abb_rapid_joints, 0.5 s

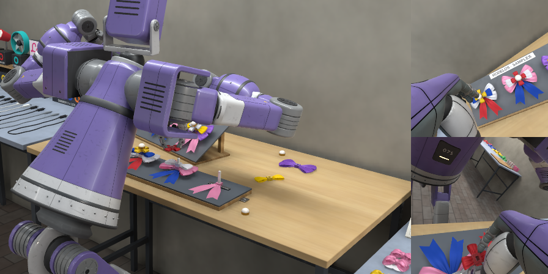R joints 105 31 -79 123 106 -74 -46, 295 20 105, 0 0 -100, -71 71 0, 14, tips 15 27 124, 15 67 126, 7 44 73, -10 41 64. L joints 27 72 43 129 80 -99 26, 388 381 249, 0 0 -100, -100 0 0, 96, tips 15 12 123, 21 -106 124, 4 -106 125, -13 -107 122. Torso joints 366. Base. Camera -947 -1074 690, 75 58 -32, 62 -78 3
T_ROB_R: MoveAbsJ [104.8,30.7,-78.6,123.1,106.0,-73.8,-46.4], vmax, fine, tool0;
T_ROB_R: g_MoveTo 13.8;
T_ROB_R: Set_thumb [15.2,26.6,124.4];
T_ROB_R: Set_index [15.1,66.8,125.5];
T_ROB_R: Set_middle [6.7,44.0,72.9];
T_ROB_R: Set_ring [-10.0,40.6,64.3];
T_ROB_L: MoveAbsJ [27.1,72.0,43.3,129.0,80.0,-99.2,26.1], vmax, fine, tool0;
T_ROB_L: g_MoveTo 96.0;
T_ROB_L: Set_thumb [15.0,12.0,123.1];
T_ROB_L: Set_index [21.1,-105.7,124.2];
T_ROB_L: Set_middle [4.0,-106.2,125.3];
T_ROB_L: Set_ring [-12.6,-106.9,121.5];
Set_torso [366.1];
Set_base [0.0,0.0,0.0];

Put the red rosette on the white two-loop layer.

T_ROB_R: MoveAbsJ [102.4,34.1,-79.0,122.1,105.3,-74.3,-51.4], vmax, fine, tool0;
T_ROB_R: g_MoveTo 10.8;
T_ROB_R: Set_thumb [15.2,27.9,123.9];
T_ROB_R: Set_index [15.2,64.6,125.1];
T_ROB_R: Set_middle [6.6,44.0,73.2];
T_ROB_R: Set_ring [-10.0,40.6,64.9];
T_ROB_L: MoveAbsJ [27.0,72.0,43.3,129.0,80.0,-99.2,26.1], vmax, fine, tool0;
